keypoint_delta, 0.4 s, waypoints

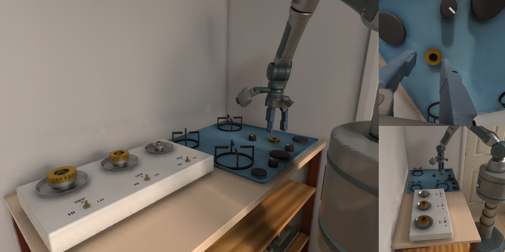R 345 327 1013, -6 100 -1, -96 -6 -27, 54. Base. Camera 387, -1 28 96, 100 3 0

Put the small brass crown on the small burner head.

R494546500 B500500500
